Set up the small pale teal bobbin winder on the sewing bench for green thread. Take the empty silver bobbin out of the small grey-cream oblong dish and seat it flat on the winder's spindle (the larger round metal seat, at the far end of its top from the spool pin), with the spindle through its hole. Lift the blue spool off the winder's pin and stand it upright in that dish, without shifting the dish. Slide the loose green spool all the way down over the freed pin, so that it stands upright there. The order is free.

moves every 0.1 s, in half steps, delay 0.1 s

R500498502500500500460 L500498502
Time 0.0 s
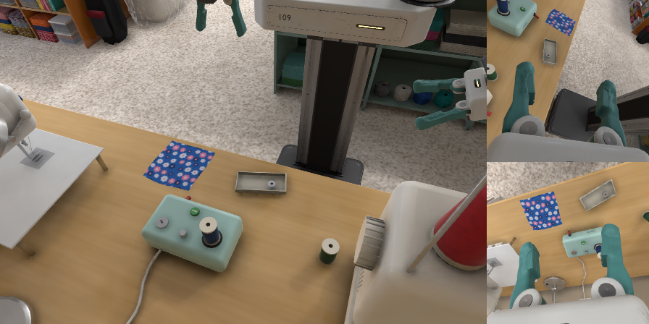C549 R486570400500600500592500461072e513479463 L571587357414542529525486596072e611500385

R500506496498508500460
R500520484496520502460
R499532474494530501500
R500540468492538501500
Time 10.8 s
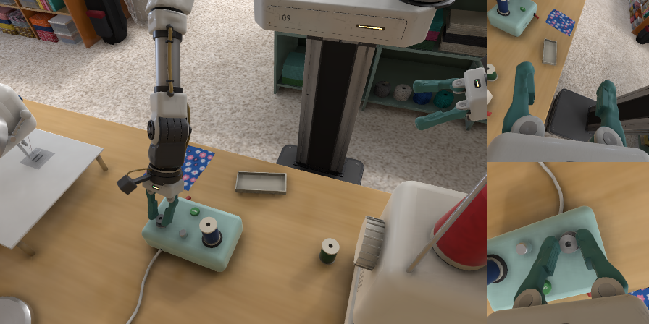C549 R447641336476586454412500547019e471544417 L571587357414542529525486596072e611500386

hold
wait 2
R502500502500500500533
hold
hold
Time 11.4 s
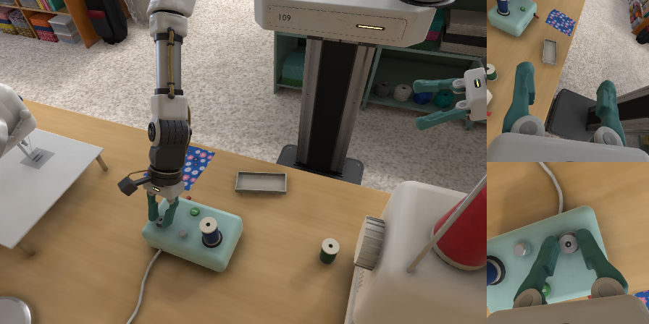C549 R447641336476585454412500547019e471544417 L571587357414542529525486596072e611500386

hold
hold
hold
R502496504
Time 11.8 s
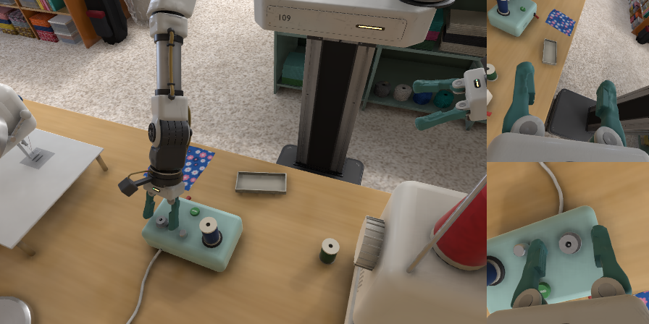C549 R447642336476586454412500547052e472544417 L570588357414542529525486596072e611500386

R500484504
R502470504
R506452505500496500500
R513444506500492500500
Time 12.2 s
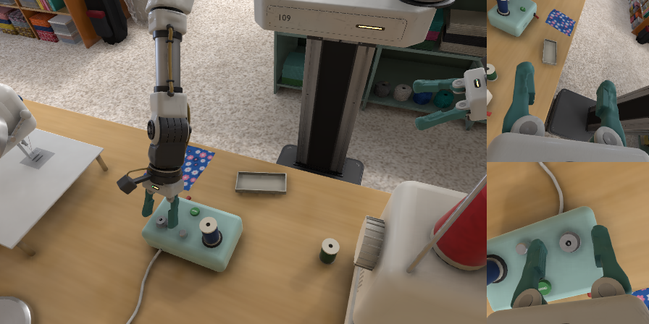C549 R447638336476585454412500547052e471540418 L570587357414542529525486596072e611500386

R531440512500490500500
R548448520502490500500
R556464522502490500500
R556482520500492500500
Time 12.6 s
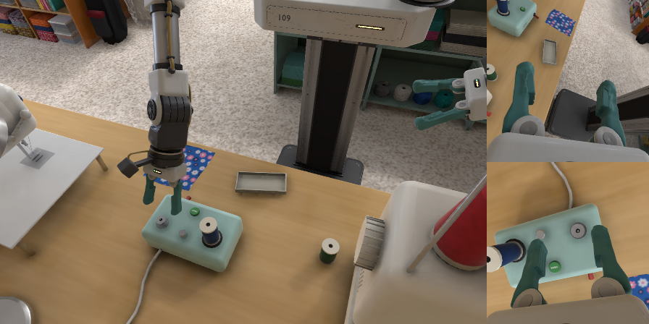C549 R452628338478585453409500542052e472530419 L570587357414542529525486596072e611500386

R563492513500492498500
R572496502500490498500
R577496479500488500500
R573496458500486500500
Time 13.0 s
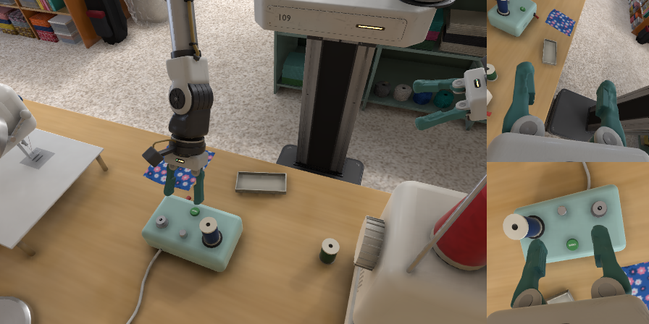C549 R464626340482586452407500536052e477523418 L571587357414542529525486596072e611500386

R558496452502488500500
R537496460500492500500
R517496478500496500500
L500498504
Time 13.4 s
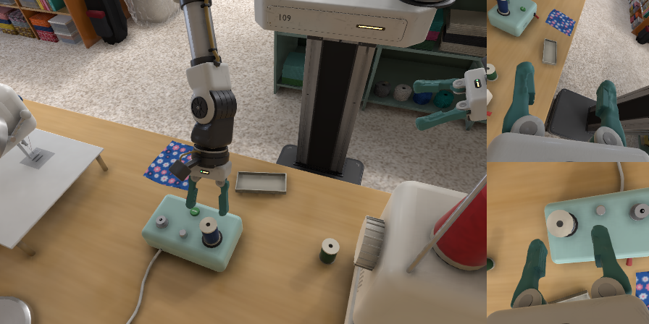C549 R476625331485586451404500529052e480527414 L571588356414542529525486596072e611500386

hold
hold
hold
R499518494
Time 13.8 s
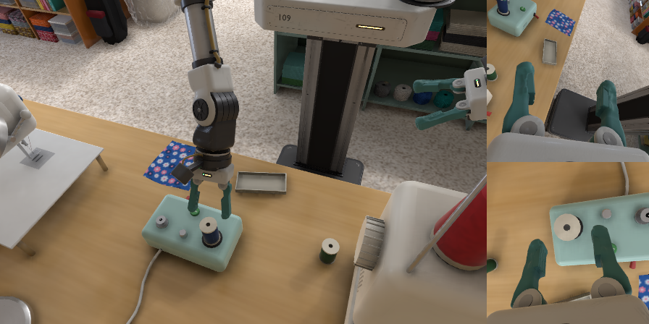C549 R476625330485586451404500528052e480528413 L571587357414542529525486596072e611500386

R496538485
R494552479
R494550479
R496540485
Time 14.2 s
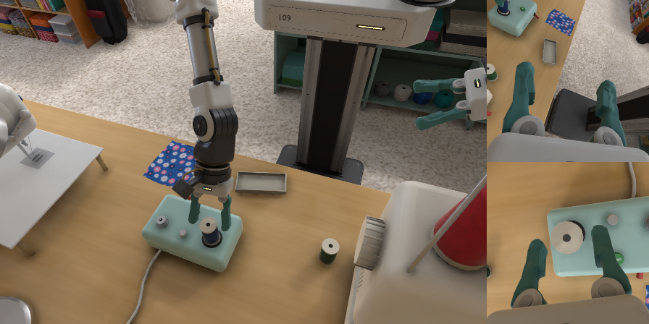C549 R476633326485586451404500528052e480535411 L571588357414542529525486596072e611500386

R497528494
R496516498
hold
hold
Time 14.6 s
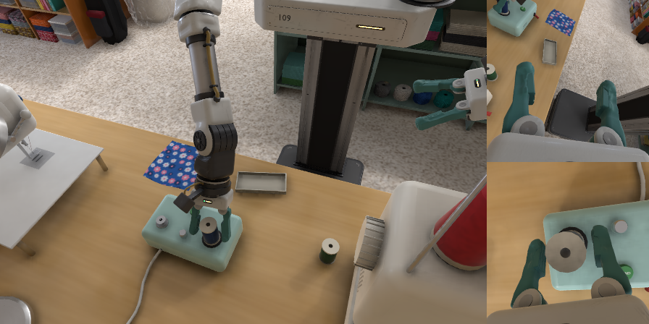C549 R475638325485586451404500528052e481543410 L571587357414542529525486596072e611500386

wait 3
R502498504500500500474
hold
hold
R500498502
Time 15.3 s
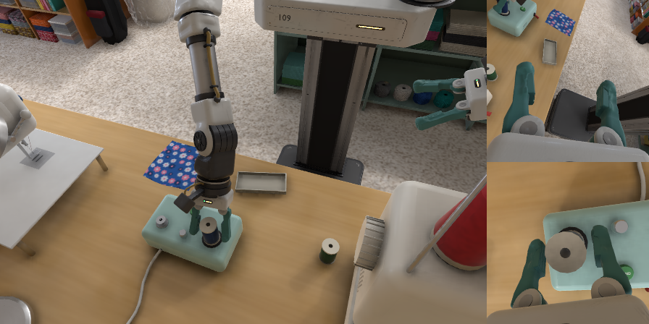C549 R475638325485586451404500528050e481542410 L571588357414542529525486596072e611500386

hold
hold
R500486502
R500468502
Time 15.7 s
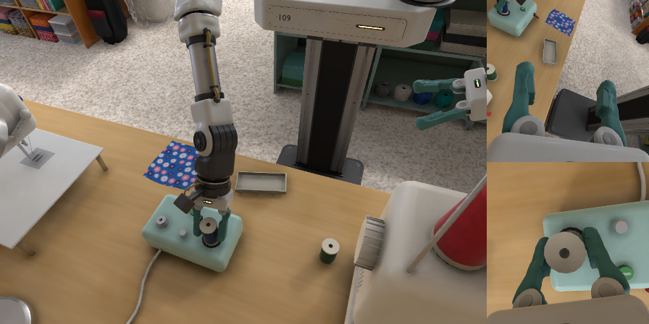C549 R475638325485586451404500528033e481542410 L571588357414542529525486596072e611500386

R500446502500500500490
R500424502
R502418504
R503426506500498500500
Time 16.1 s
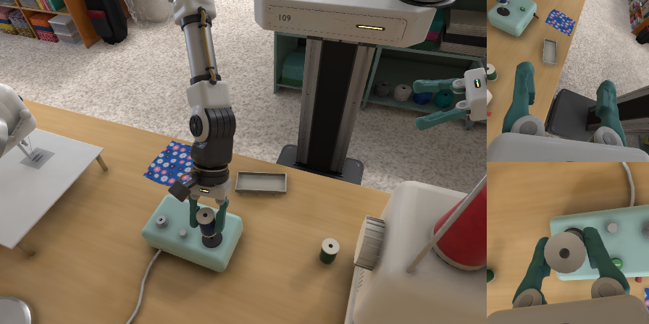C549 R475627324485586451404499528033e480536412 L571588357414542529525486596072e611500386

R512448517
R524470535500496498500
R535490546e519452506
R539508551500496500500e528458499
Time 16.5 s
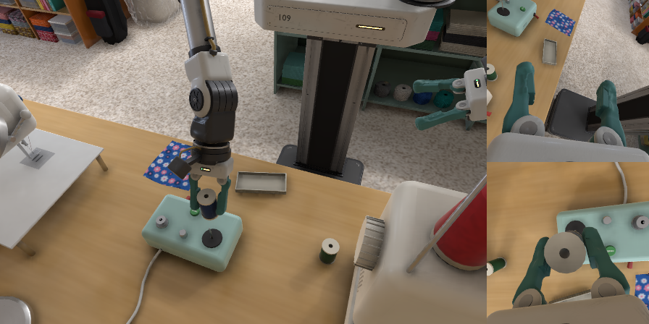C549 R479618330487586450403500526033e480523415 L571588357414542529525486596072e611500386

R540522555500496500500
R541534563500496500500
R544546575502494500500
R548554590502494500500
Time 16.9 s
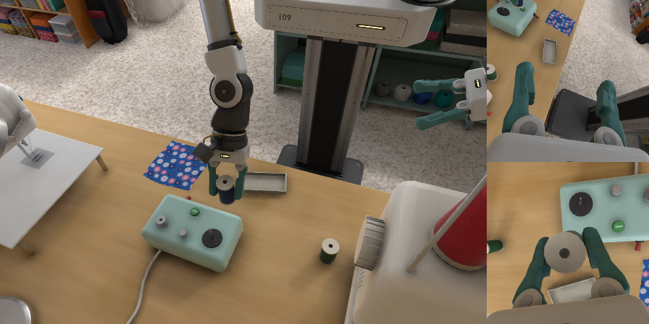C549 R486623339488586450403500523033e484518415 L571588357414542529525486596072e611500385

R547558596500492500500
R549560596498492498500
R548558594498492498500
R546556592500492500500
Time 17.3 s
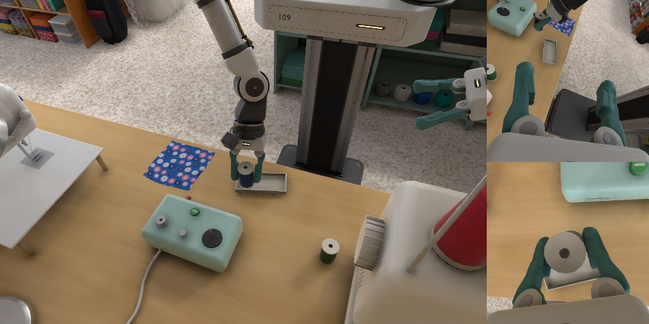C549 R495635358490586450402500519033e475524419 L571587357414542529525486596072e611500385

R539550581500492500500
R531540566
R519526542
R508512521500498500500
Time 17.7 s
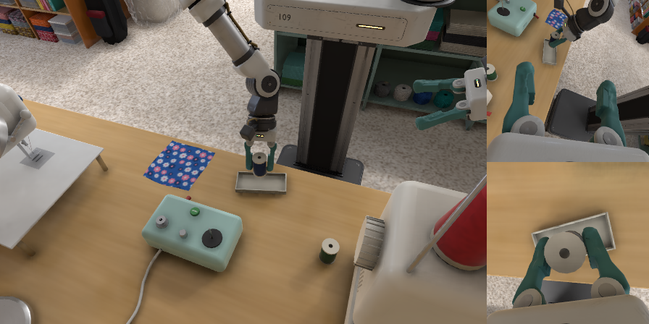C549 R503644372492586449401500515033e468534421 L571587357414542529525486596072e611500385

hold
R500498502
hold
R500500500
R499516494
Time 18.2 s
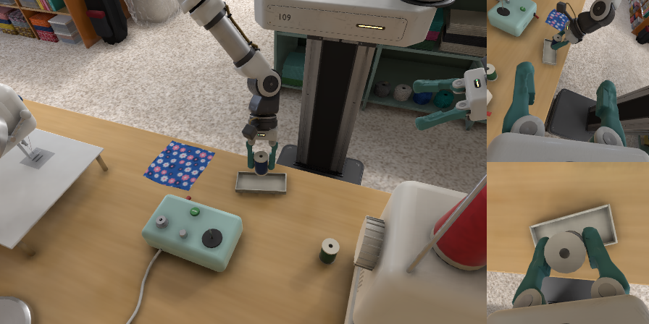C549 R503645373493586449401500514033e468536421 L571588357414542529525486596072e611500385

R499534490
R499540488
R499536492
R498526498
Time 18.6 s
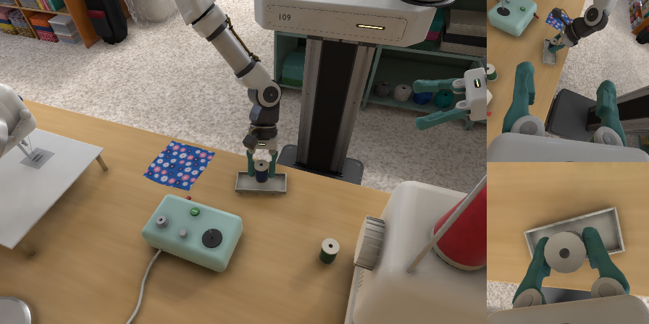C549 R503651371493586449401500514033e468541420 L571588357414542529525486596072e611500385

R500518502
R500510502
hold
hold
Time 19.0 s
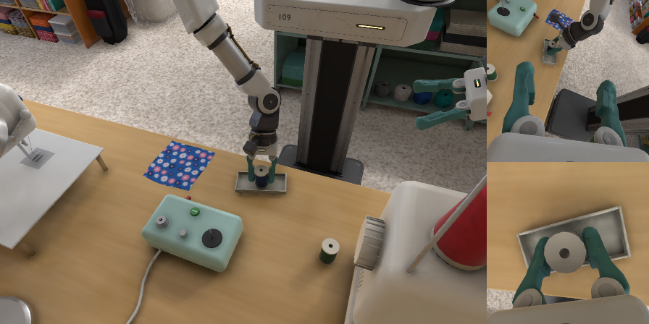C549 R503655371493586449401500514033e469546419 L571588357414542529525486596072e611500385

hold
R500498502500500500519
hold
hold
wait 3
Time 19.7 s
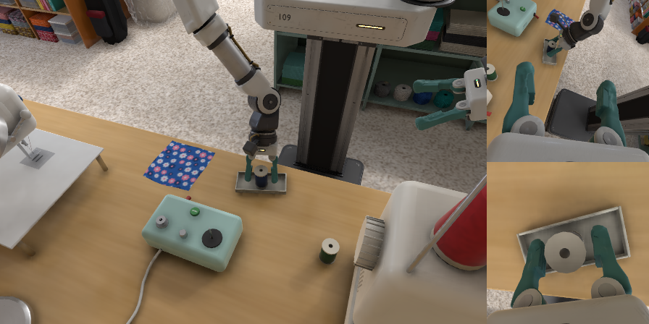C549 R503655371493586449401500514052e469546419 L571588357414542529525486596072e611500385

R500488502
R500472502
R500456500
R502450498500498500500
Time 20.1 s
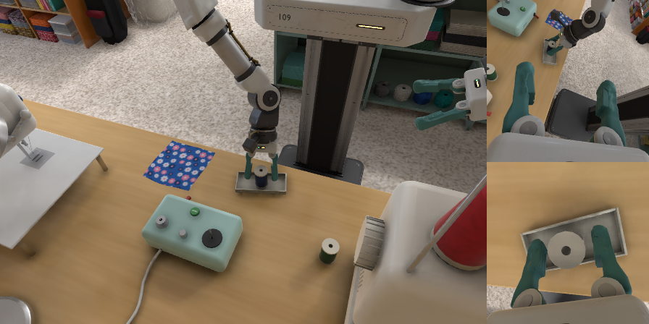C549 R503652371493586449401500514052e469544419 L571588357414542529525486596072e611500385

R510446487498494500500
R524444466498492500500
R541454442498488500500
R558472418498486500500
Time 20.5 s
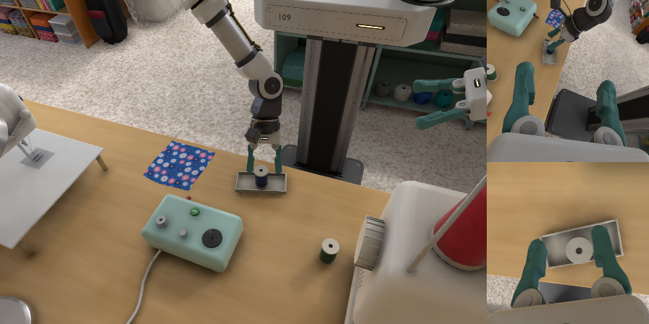C549 R507640364495585448400500509052e472533418 L570587357414542529525486596072e611500385

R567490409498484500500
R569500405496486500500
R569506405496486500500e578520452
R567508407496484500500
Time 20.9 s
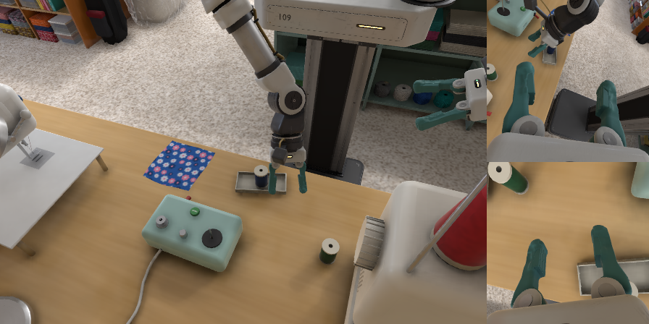C549 R519640348500585447400500500052e482534411 L571588357414542529525486596072e611500385

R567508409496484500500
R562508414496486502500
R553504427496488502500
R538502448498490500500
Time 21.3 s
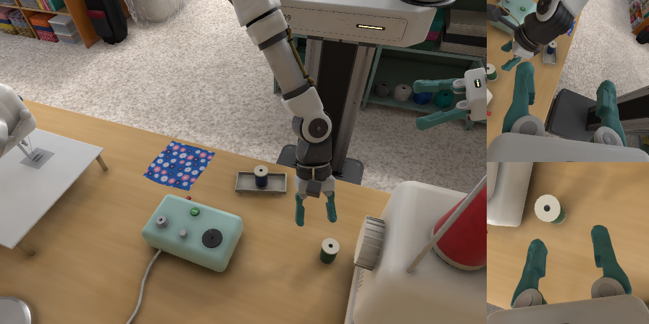C549 R533642328506584445401500489052e502540402 L571588357414542529525486596072e611500386

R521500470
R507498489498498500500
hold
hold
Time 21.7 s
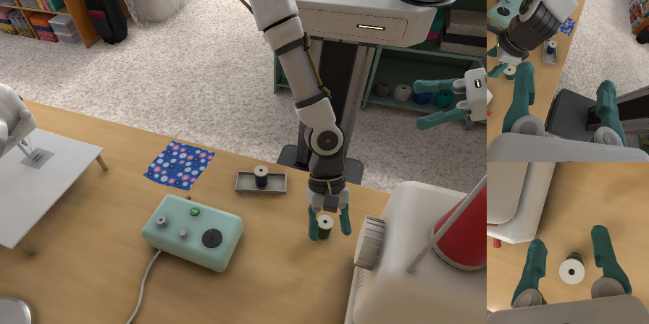C549 R536642324507583445401500487052e507542401 L571588357414542529525486596072e611500386

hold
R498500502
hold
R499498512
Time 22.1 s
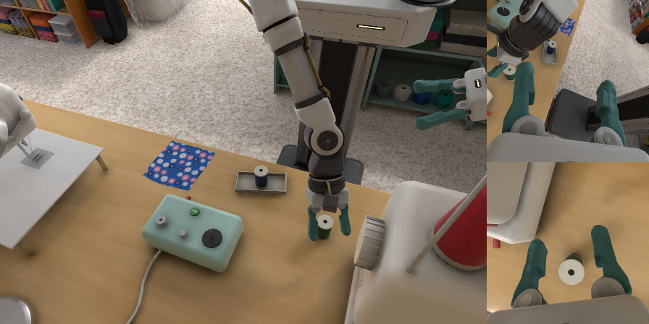C549 R536642324507583445401500487052e507542401 L571588357414542529525486596072e611500386

R499498526
R497500542
R499502558
R499500560
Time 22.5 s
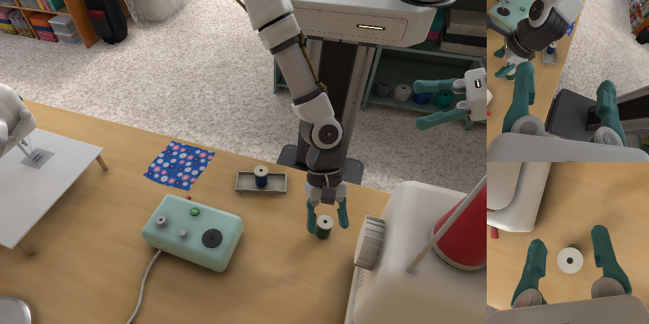C549 R536643331507583445401500487052e502540402 L571588357414541529525486596072e611500385

R500498550
R500500532
R500500516
hold
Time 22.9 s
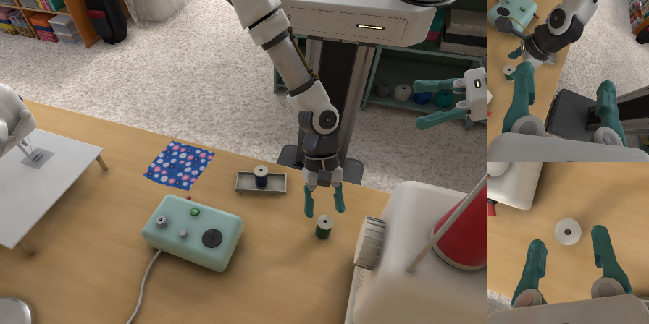C549 R536643338507583445401500487052e497539403 L571587357414542529525486596072e611500385

hold
R498518496
R499536488
R502548482
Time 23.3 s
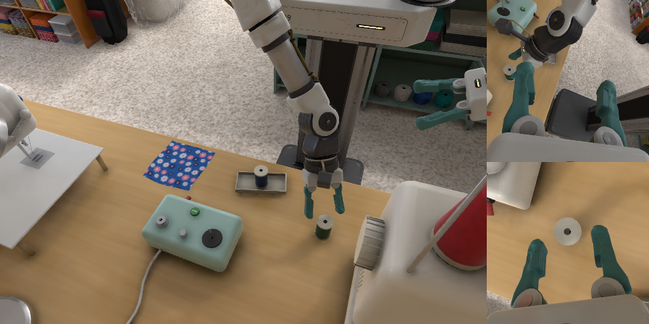C549 R536646337507583445401500487052e498543403 L571588357414542529525486596072e611500385

R504548482
R502540486
R501528492
R500512498
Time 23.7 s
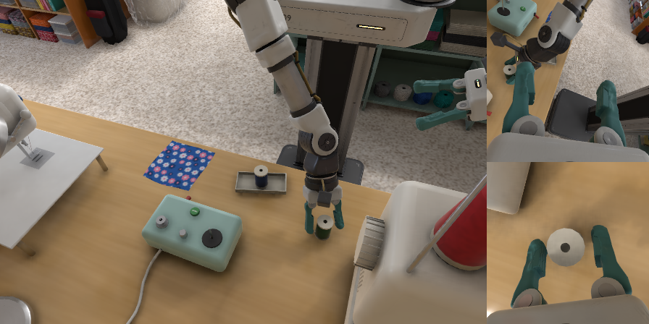C549 R536655333507583445401500487052e502551402 L571588357414542529525486596072e611500386

R500504502
hold
hold
R500498502500500500474
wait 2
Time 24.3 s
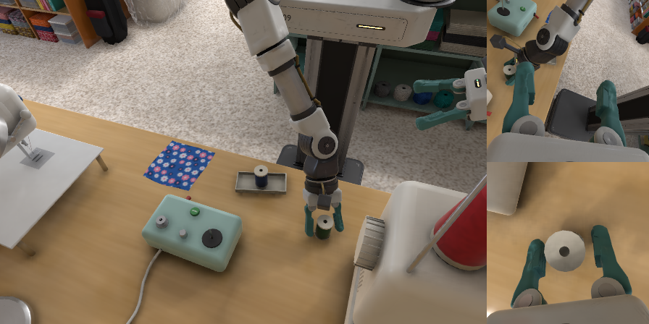C549 R536655333507583445401500487052e502552402 L571588357414542529525486596072e611500385

hold
hold
hold
R498490502
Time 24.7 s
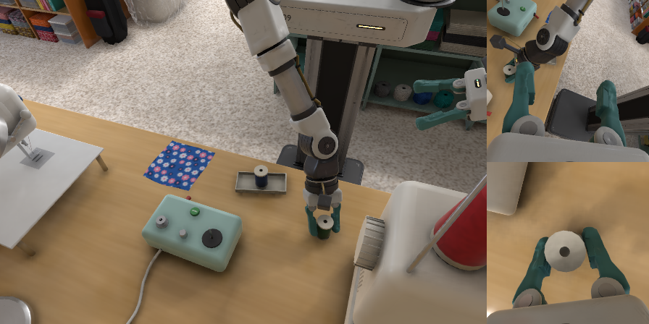C549 R536655333507583445401500487033e502552402 L571588357414542529525486596072e611500385

R494474501498504500490
R480458502500508500500
R458444501500512500500
R432440500500516500500
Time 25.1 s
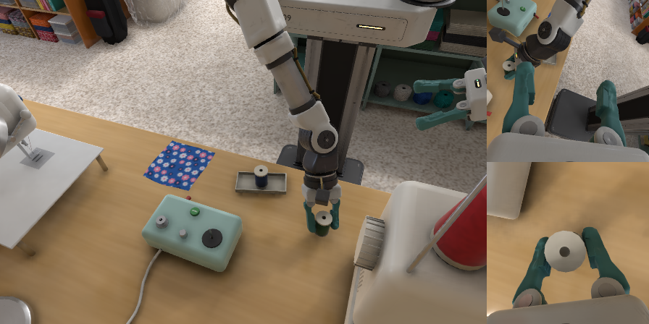C549 R533648333505583444400500491033e499545402 L571588357414541529525486596072e611500385

R413444500500518500500
R401450501500520500500e464448518
R395456500500520500500
R393456500500520500500
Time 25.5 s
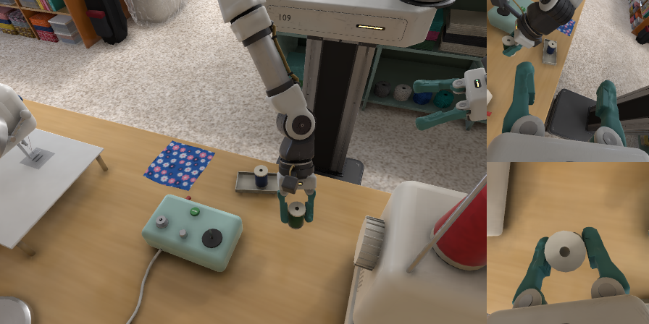C549 R518639333499583444400500502033e493538405 L571588357414542529525486596072e611500385

R393458502502520500500
R393458502502520500500
R395458500500520500500
R399460501500518500500
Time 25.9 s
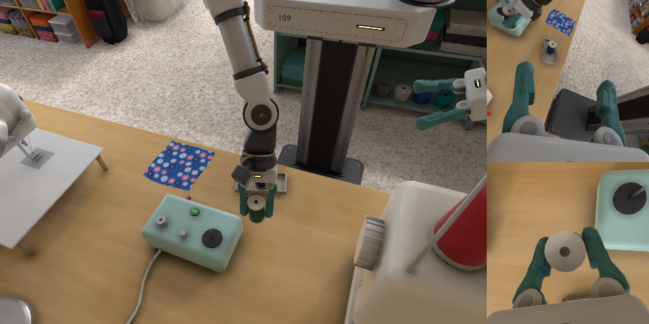C549 R494630332491583445401500517033e486528410 L571588357414542529525486596072e611500386

R405462501500518500500
R421468501500514500500
R445476502500510502500
R470486503500506502500
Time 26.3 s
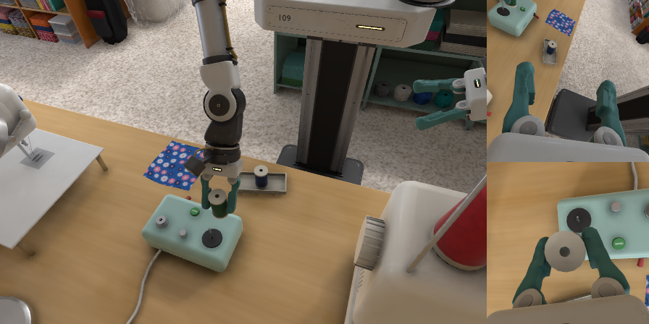C549 R480625332486583446403501526033e485523412 L571588357414542529525486596072e611500386

R486492500
hold
hold
hold
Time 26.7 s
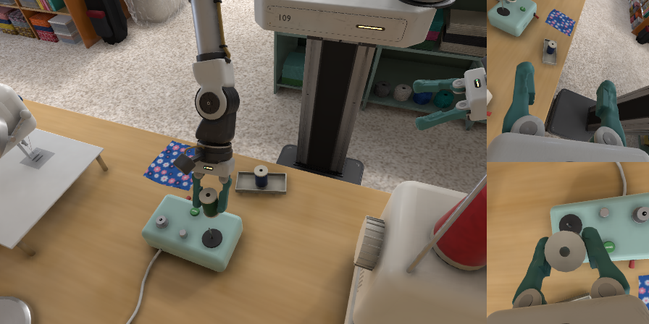C549 R477624332484583447404500528033e485523413 L571588357414542529525486596072e611500386

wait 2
R501500506
hold
R502498504
hold
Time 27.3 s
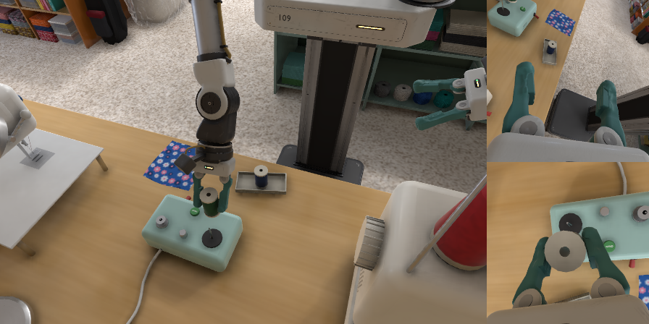C549 R477624332484583447404500528033e485522413 L571588357414542529525486596072e611500386

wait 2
R495500487
R493504475
R491506469
R493508471
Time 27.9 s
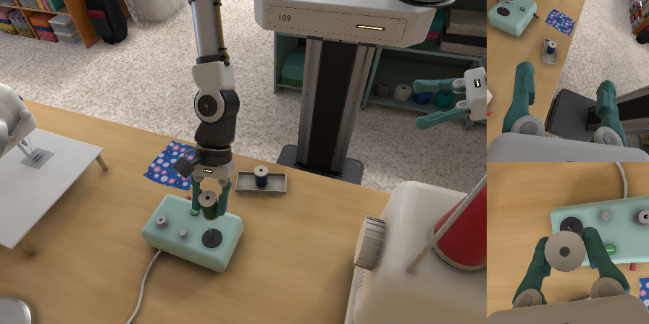C549 R476625329484583447404500528033e485526411 L571587357414542529525486596072e611500386

R494508479
R497512490
R498518498
R500524500e509522489
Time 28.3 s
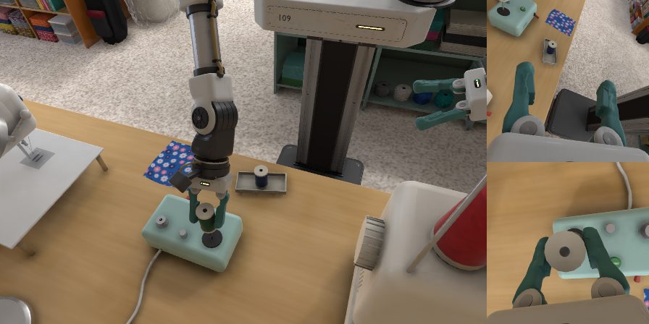C549 R475627325484583447404500528033e484531410 L571588357414542529525486596072e611500386

R500532502
R500538502
R502538504
R502532504
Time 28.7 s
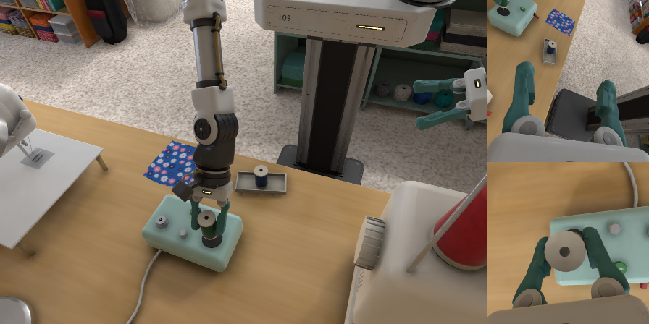C549 R475634324484583447404500528033e486536408 L571588357414542529525486596072e611500386

R500520504
R500512504
R500504502
hold
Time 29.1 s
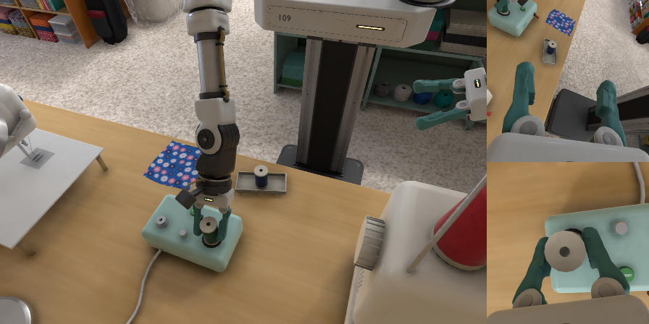C549 R475638325484583447404500528033e487539407 L571588357414542529525486596072e611500386

hold
hold
R500500504500500500523
hold
hold
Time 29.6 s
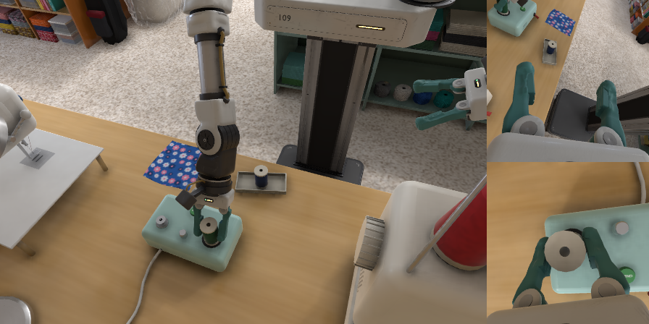C549 R475638324484583447404500528033e487539407 L571588357414542529525486596072e611500386

hold
hold
hold
R501490506
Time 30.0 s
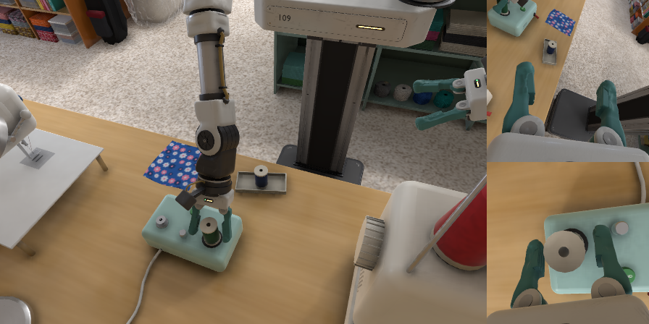C549 R475639325484583447404500528056e487539407 L571588357414542529525486596072e611500386

R503478510
R506460521
R508442533
R513432548
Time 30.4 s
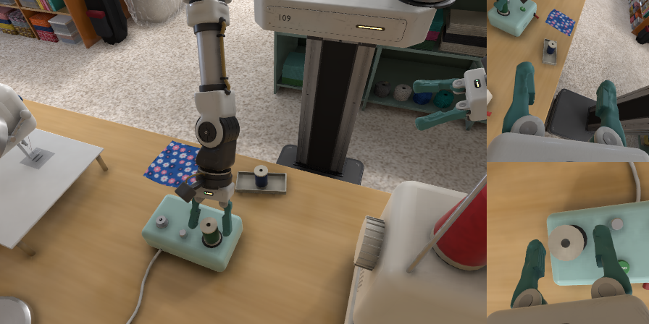C549 R476633327484583447404500528056e487534408 L571588357414542529525486596072e611500386

R515428560500502500500
R518434569
R518444570
R515458560
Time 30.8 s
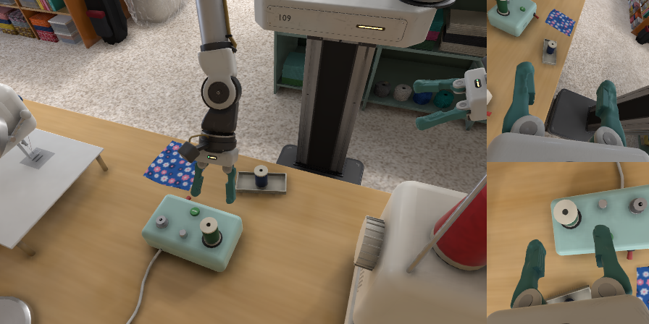C549 R479620337484583446404500528056e486518414 L571588357414541529526486596072e611500386

R511470544
R507484527
R504492515
R501498506
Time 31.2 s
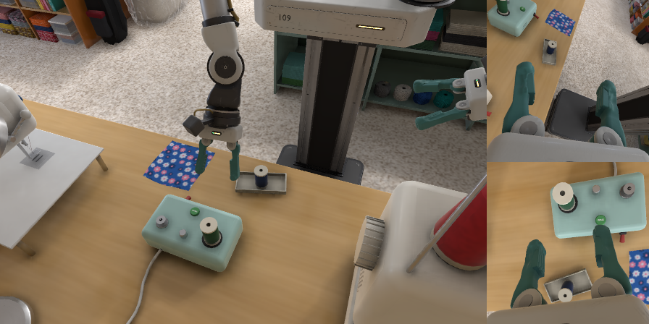C549 R481615345484583447404500528056e484510421 L571588357414542529525486596072e611500386

hold
hold
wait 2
R498498502
hold
